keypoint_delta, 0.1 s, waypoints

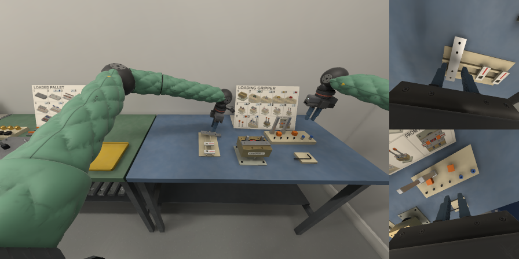R 627 364 610, 0 100 0, 97 0 -23, 18. L 119 476 682, -20 98 0, -1 0 -100, 35. Base. Camera 545, 0 58 81, 100 0 0

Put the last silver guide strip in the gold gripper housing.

R501500499499501502499501502 L491508498499501502499501502 B500501500
